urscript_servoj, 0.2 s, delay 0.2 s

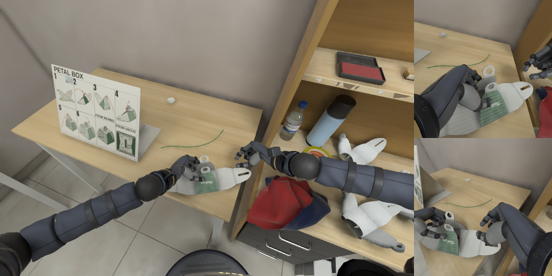R joints 41 64 -78 119 23 -24 97, 453 -133 94, 0 67 -74, 100 0 0, 5, tips 15 32 124, 16 61 125, 6 43 74, -10 40 66, -21 39 60. L joints 23 39 -64 112 7 -37 97, 444 1 46, 2 -72 -70, -100 -3 0, 25, tips 15 -19 124, 15 -75 126, 6 -43 74, -10 -41 66, -22 -39 59. Torso joints 748. Base. Head -3 52. Camera 125 -4 652, 62 -3 -79, -5 -100 0
servoj([0.7228, 1.1234, -1.3556, 2.0841, 0.3933, -0.4238, 1.6957]) # right
rq_move(242) # right
set_thumb([0.015, 0.032, 0.124]) # right
set_index([0.016, 0.061, 0.125]) # right
set_middle([0.006, 0.043, 0.074]) # right
set_ring([-0.010, 0.040, 0.066]) # right
set_little([-0.021, 0.039, 0.060]) # right
servoj([0.4002, 0.6741, -1.1233, 1.9564, 0.1238, -0.6375, 1.6892]) # left
rq_move(189) # left
set_thumb([0.015, -0.019, 0.124]) # left
set_index([0.015, -0.075, 0.126]) # left
set_middle([0.006, -0.043, 0.074]) # left
set_ring([-0.010, -0.041, 0.066]) # left
set_little([-0.022, -0.039, 0.059]) # left
set_torso([0.748])
set_base([0.000, 0.000, 0.0000])
set_head([-0.0506, 0.9063])

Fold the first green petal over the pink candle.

set_thumb([0.015, 0.031, 0.124]) # right
set_index([0.015, 0.062, 0.125]) # right
set_middle([0.006, 0.043, 0.075]) # right
servoj([0.3715, 0.6692, -1.1085, 1.9639, 0.0850, -0.6424, 1.7021]) # left
rq_move(191) # left
set_thumb([0.015, -0.020, 0.125]) # left
set_index([0.015, -0.074, 0.125]) # left
set_little([-0.021, -0.039, 0.058]) # left
set_base([0.000, 0.000, -0.0002])
set_head([-0.0524, 0.9047])
